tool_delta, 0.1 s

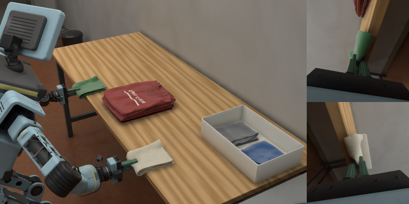R -100 1076 1289, 88 0 47, 0 -100 0, 10. L -469 1077 1967, 88 0 48, 0 100 0, 11. Base. Camera 1085, -1 51 86, 100 2 0

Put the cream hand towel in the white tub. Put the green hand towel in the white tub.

R500505501503499500490 L499495501498500500489 B500500500
